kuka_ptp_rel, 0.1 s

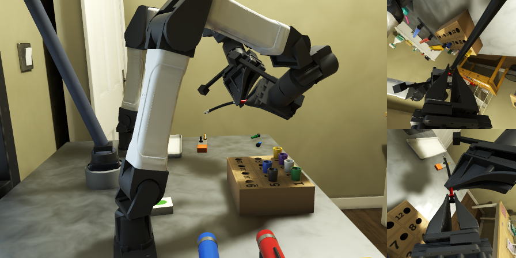R joints 17 16 95 47 31 58, 366 -37 195, -6 87 -48, 51 44 74, 13. L joints 31 11 89 44 47 -8, 352 -4 185, 2 -80 -60, 81 36 -46, 11. Camera 65 -876 340, 18 95 -24, 98 -19 -3

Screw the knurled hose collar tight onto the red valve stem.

R: GRIP(2.4)
L: PTP_REL {A1 4.24, A2 -3.01, A3 2.21, A4 -2.05, A5 10.99, A6 -1.71}
L: GRIP(8.0)
